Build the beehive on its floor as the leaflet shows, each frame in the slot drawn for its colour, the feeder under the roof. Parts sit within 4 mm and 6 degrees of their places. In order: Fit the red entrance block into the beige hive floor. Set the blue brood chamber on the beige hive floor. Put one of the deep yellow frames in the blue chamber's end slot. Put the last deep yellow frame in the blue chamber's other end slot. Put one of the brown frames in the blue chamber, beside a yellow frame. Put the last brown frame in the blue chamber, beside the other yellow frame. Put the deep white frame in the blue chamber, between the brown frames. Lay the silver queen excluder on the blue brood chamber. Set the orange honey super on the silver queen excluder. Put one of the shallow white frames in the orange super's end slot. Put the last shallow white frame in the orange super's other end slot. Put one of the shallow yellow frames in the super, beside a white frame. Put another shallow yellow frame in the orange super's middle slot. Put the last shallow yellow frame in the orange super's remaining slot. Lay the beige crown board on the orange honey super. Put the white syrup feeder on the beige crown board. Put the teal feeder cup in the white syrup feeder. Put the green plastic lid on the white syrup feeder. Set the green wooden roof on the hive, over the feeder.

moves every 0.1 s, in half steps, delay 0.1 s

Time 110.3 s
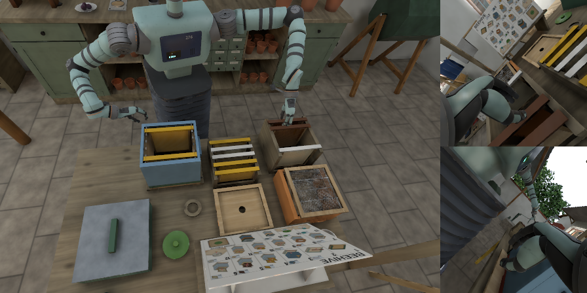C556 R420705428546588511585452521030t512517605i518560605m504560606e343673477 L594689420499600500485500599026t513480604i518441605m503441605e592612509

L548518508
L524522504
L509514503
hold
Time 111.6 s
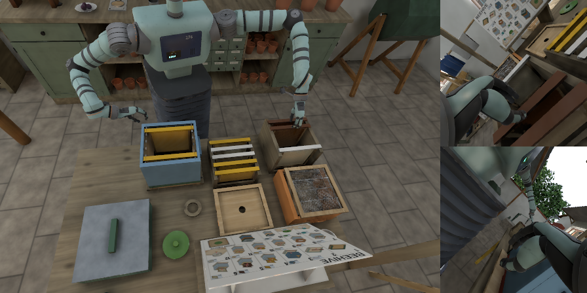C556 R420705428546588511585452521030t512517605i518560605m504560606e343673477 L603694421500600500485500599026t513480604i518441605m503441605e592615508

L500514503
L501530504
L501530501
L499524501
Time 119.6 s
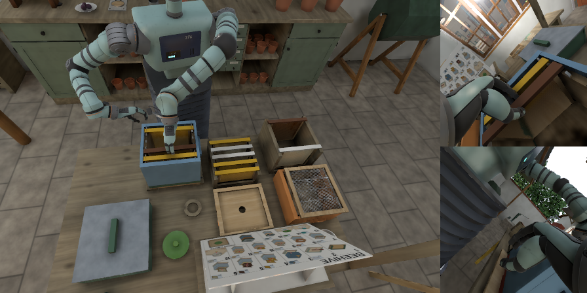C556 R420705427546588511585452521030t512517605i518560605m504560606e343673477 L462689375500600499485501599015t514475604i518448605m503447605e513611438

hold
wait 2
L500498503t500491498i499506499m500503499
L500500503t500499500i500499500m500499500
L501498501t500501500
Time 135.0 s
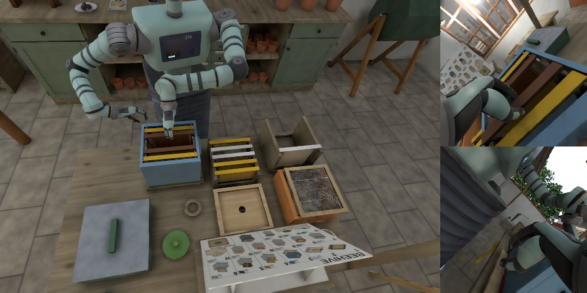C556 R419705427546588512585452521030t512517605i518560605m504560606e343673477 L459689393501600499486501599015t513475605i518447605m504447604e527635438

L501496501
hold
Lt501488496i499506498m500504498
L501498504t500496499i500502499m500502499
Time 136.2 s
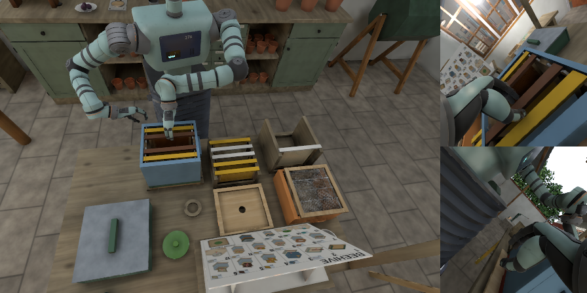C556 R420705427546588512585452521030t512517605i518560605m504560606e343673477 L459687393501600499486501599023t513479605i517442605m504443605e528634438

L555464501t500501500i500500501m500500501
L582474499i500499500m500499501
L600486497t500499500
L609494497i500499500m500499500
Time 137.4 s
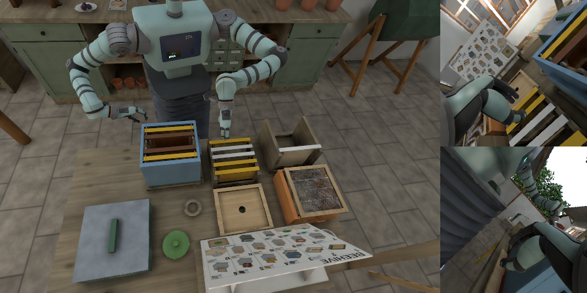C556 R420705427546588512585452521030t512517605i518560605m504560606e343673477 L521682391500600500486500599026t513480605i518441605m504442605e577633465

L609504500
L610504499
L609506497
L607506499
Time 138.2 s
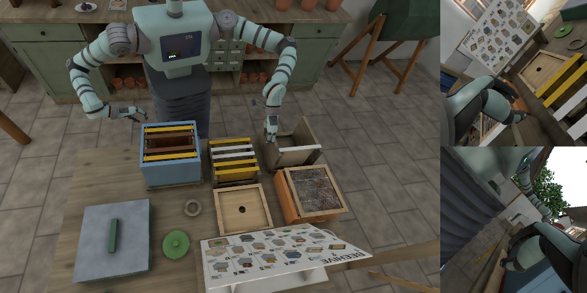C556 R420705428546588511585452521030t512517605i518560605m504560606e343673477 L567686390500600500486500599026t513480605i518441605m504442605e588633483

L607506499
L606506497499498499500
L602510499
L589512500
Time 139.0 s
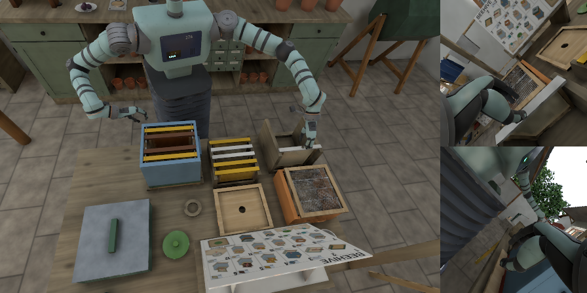C556 R420705428546588511585452521030t512517605i518560605m504560606e343673477 L608692389499600500485500599026t513480605i518441605m504442605e587639483

L501502501
hold
hold
hold
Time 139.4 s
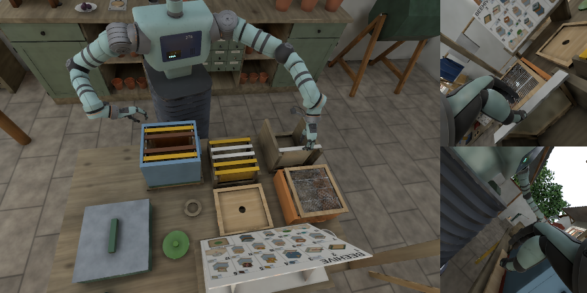C556 R420705428546588511585452521030t512517605i518560605m504560606e343672477 L609694389500600500485500599026t513480605i518441605m504442605e586640482

hold
L497496500
L494496500
hold
hold
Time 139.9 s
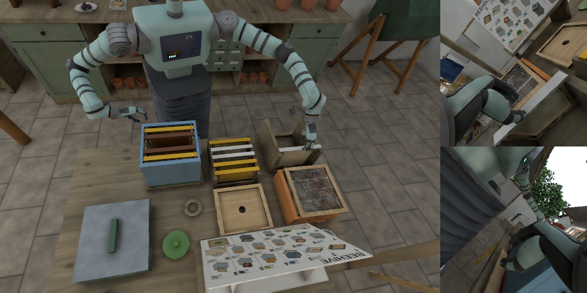C556 R420705428546588511585452521030t512517605i518560605m504560606e343673477 L608694389500600500485500599026t513480605i518441605m504442605e586640482

hold
L501514504
L503532506501498501500e496510493
L501534504
L500524503
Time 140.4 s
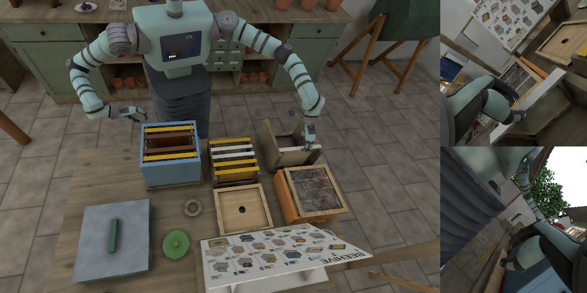C556 R420705428546588511585452521030t512517605i518560605m504560606e343673477 L609699389499600500484500599026t513480605i518441605m504442605e585642481

L499510504
hold
L500498503
hold
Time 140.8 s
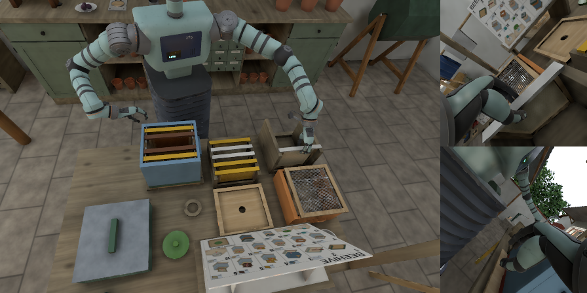C556 R420705428546588511585452521030t512517605i518560605m504560606e343673477 L609701390499600500484500599026t513480605i518441605m504442605e585643481

hold
L499496501t500497500i500503500m500503500
Lt500494500i500505500m500505500
Li500505500
Lt500495500i500506500m500505500
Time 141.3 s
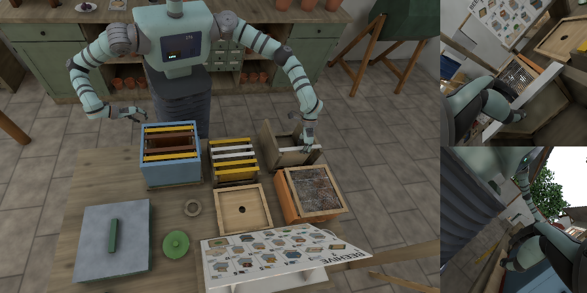C556 R420705428546588511585452521030t512517605i518560605m504560606e343673477 L609701390499600500484500599019t513477605i518445606m504445605e585643481

Lt500500499i500504500m500500499
Lt500494498i500504499m500502499
Lt501487496i500507497m500503498
Lt502482494i499509496m500505498
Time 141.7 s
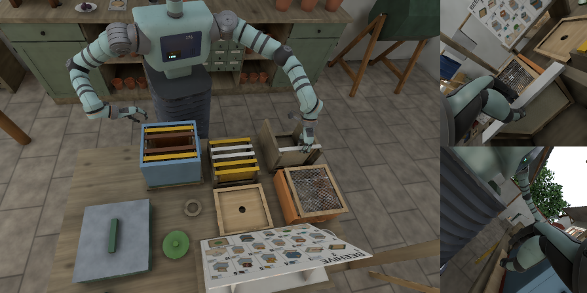C556 R420705428546588511585452521030t512517605i518560605m504560606e343673477 L609701390499600500484500599017t513476604i518447606m504446605e585643481

L499494501
L499478501t501484495i499510497
L499460501
L499438501
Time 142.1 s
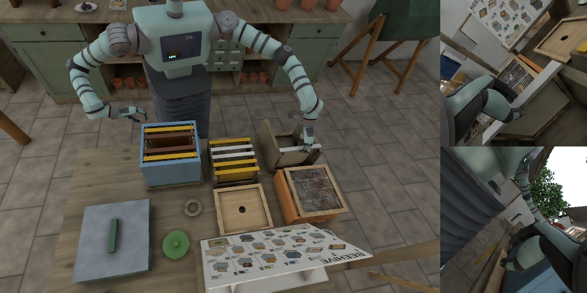C556 R420705427546588512585452521030t512517605i518560605m504560606e343673477 L609699389499600500484500599015t513474604i517447605m503446605e586641482

L500418503
L497402503
L496394501
L496390501
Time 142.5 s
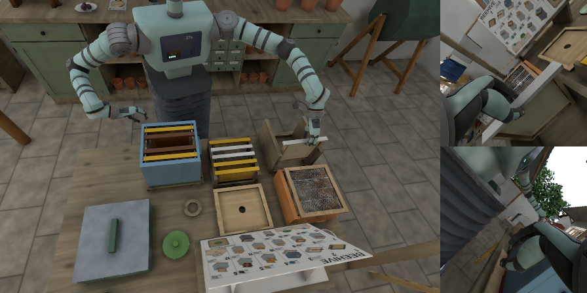C556 R420705428546588511585452521030t512517605i518560605m504560606e343673477 L609680390500600500484500599015t513474604i517447605m503446605e588632483

L493388501
L483390500
L472394500e493446496
L455402501
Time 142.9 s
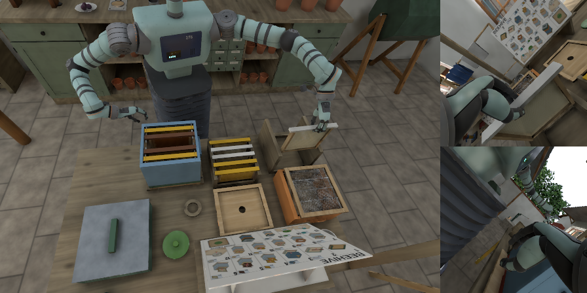C556 R420705428546588512585452521030t512517605i518560605m504560606e343672477 L606657389499600500484500599015t513474604i517447605m503446605e587621483

L438410501
L424426501501502499500
L411440500
L401460498
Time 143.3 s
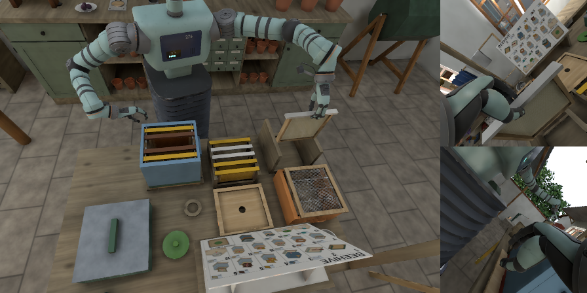C556 R420705428546588511585452521030t512517605i518560605m504560606e343672477 L592639389500600500485500599015t513474604i517447605m503446605e586612483

L395474498
L392486498
L392496498
L392500498
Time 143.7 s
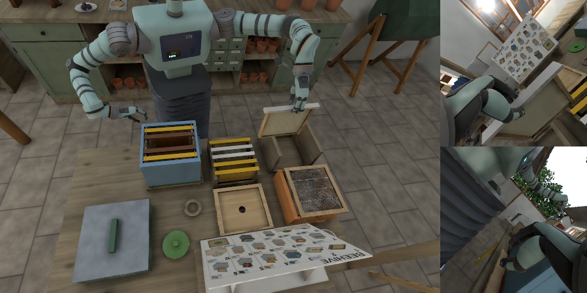C556 R420705428546588512585452521030t512517605i518560605m504560606e343672477 L571635388501600500485500599015t513474604i517447605m503446605e584609481

L392502498
L391502500
L393502501
L394500500e464480459
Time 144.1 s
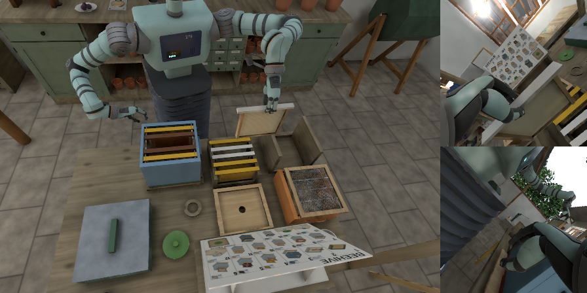C556 R420705427546588512585452521030t512517605i518560605m504560606e343672477 L544636387500600501485500599015t513474604i517447605m503446605e578605472

L392502498e457478455
L392502498
L394502500
L394500500t501486496i500511496m500506498
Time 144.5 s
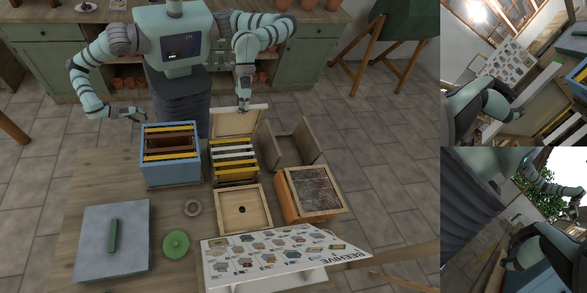C556 R420705427546588512585452521030t512517605i518560605m504560606e343673477 L521637386501600501485499599015t513474604i517447605m503446605e567601461

L394502500
L394502500
L395502501
L395502501
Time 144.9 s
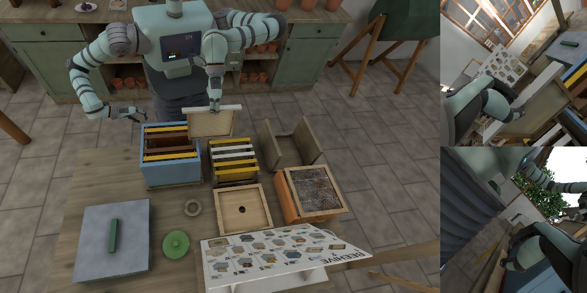C556 R420705427546588512585452521030t512517605i518560605m504560606e343673477 L497639385500600501485499599015t513475604i518448605m503447605e552597451

L395502501
L400504500
L404506498
L415508501
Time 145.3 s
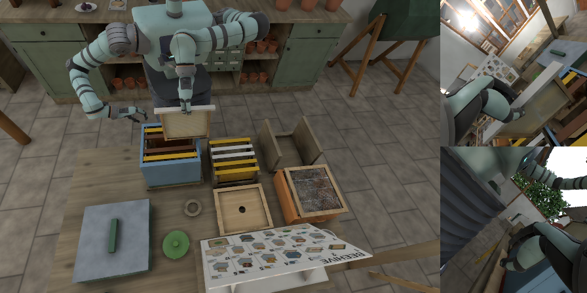C556 R419705427546588512585452521030t512517605i518560605m504560606e343673477 L476640384501600501485499599015t513475604i518448605m503447605e537595446

L434508502
L459514502
L479516502
L493510501
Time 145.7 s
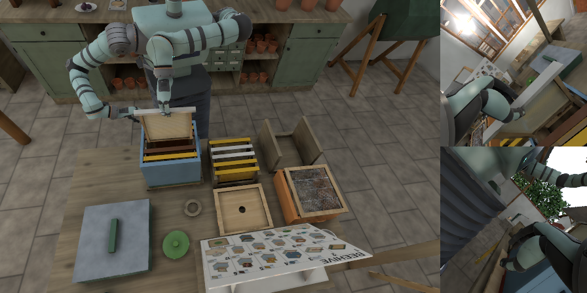C556 R419705427546588512585452521030t512517605i518560605m504560606e343673477 L460644384500600501485499599015t513475604i518448605m503447605e523597443

hold
hold
L501496504
L501500504
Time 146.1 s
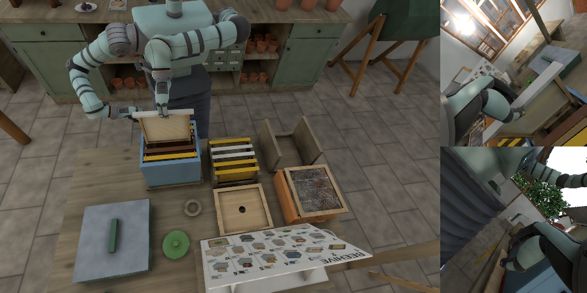C556 R420705427546588512585452521030t512517605i518560605m504560606e343673477 L460645384500600501485499599015t513475604i518448605m503447605e523597442

L504518504
L506542503
L504562501
L503576503
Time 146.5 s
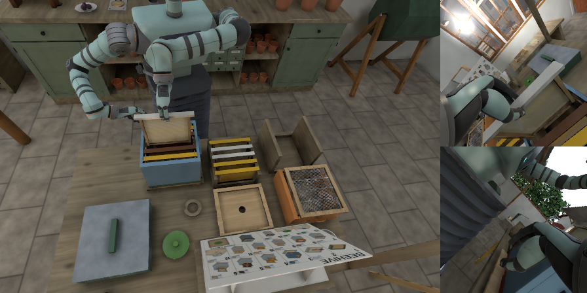C556 R420705427546588512585452521030t512517605i518560605m504560606e343673477 L460652384500600501485499599015t513475604i518448605m503447605e524602441

L503586503
L501590504
L501586504
L500580503t501484495i500509497m501504498
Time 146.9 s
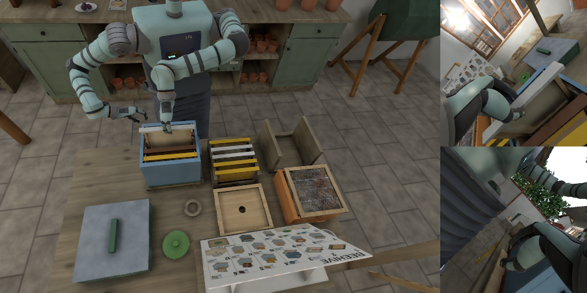C556 R420705427546588512585452521030t512517605i518560605m504560606e343673477 L461672384500600501485499599015t513475604i518448605m503447605e524613438

L501568504
L501554504
L501540501
L500528503
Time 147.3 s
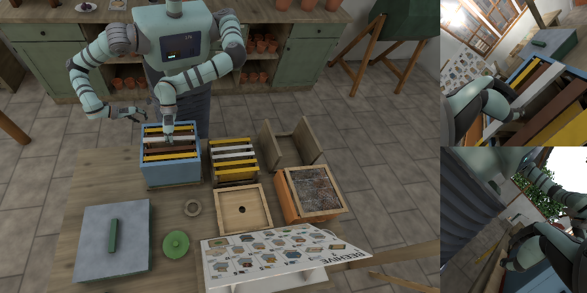C556 R420705427546588512585452521030t512517605i518560605m504560606e343673477 L461686384500600501485499599015t512475604i518448605m504446604e522621437

L501512504
hold
hold
hold
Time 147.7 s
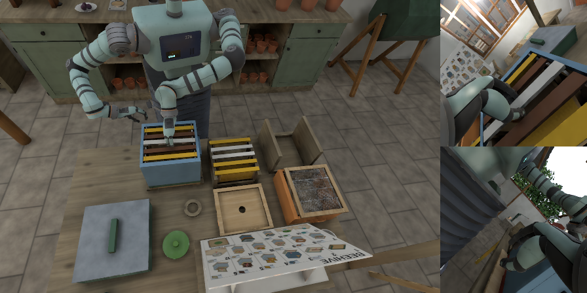C556 R419705428546588511585452521030t512517605i518560605m504560606e343673477 L460689384500600500485500599015t513475604i518448605m504447604e522622437

R501498501 L501502501t501492498i499504499m500502500
Lt500499500i500500501m500499500
Lt500501500i500499500
Lt500501500i500499500m500498500
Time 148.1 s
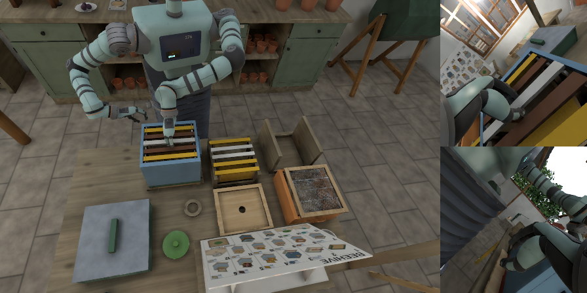C556 R420705428546588511585452521030t512517605i518560605m504560606e343673477 L460689384500600500485500599017t513476605i518446606m504447604e522622437

R500494500 L501498501t500502499i500498499m500497500
R500490500 L503494503i500497500m500496501
R499472496500502500500 L504482501t500502500m500495501
R497452486499506499500 L506470503t500501500m500496501
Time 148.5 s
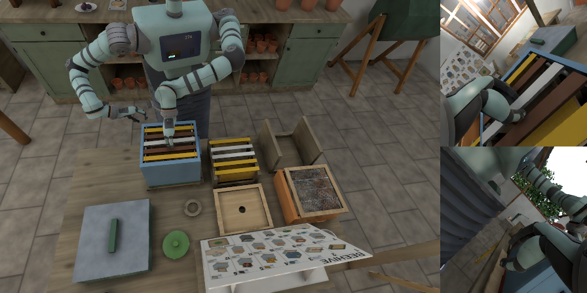C556 R419704427546588511585452521030t512517605i518560605m504560606e342671476 L461689384500600500485500599021t513478604i518444605m504444604e523622437

R493436468499510499500 L524462510i500499500m500499501
R488428449500516500500 L548460516i500499500
R485428432500520500500 L572460523
R482432421500524500500 L589458526
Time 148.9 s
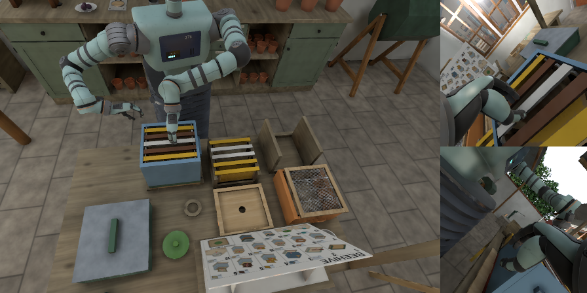C556 R417690418547588507587452513030t512517605i518560605m504560606e339665469 L468681386500600500485500599024t513479604i518443605m504442605e533615439

R481438417501526499500 L596458527i500499500
R479444413499526499500 L599458530m500499500
R478448411499526499500 L601458531
R476448410499528499500 L601460531
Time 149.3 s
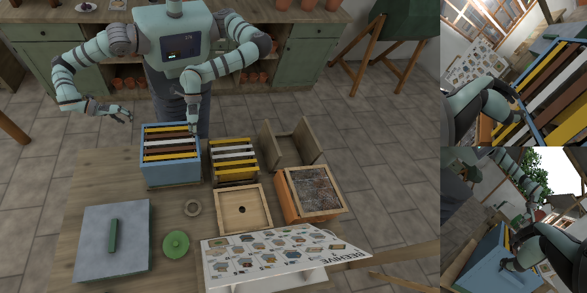C556 R413678398548588498588452496030t512517605i518560605m504560606e338660459 L489672391500600500485500599024t513479604i518442605m504442605e554609448

R478450408499530501500 L601462531
R479450407499530501500 L602460530
R478450408499528499500 L602460530
R478452408499528499500 L602462530
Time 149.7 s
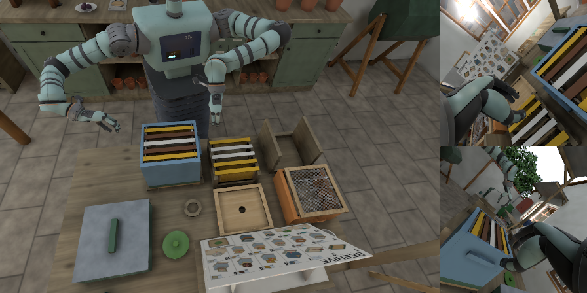C556 R408667377547588489585452478030t512517605i518560605m504560606e338654448 L511664398500600500485500599024t513479604i518442605m504442605e571605464

R478454408499528501500 L602464530
R478456411499528501500 L597466530
R479462421497526500500 L587472526
R482470432497522500500 L575478523
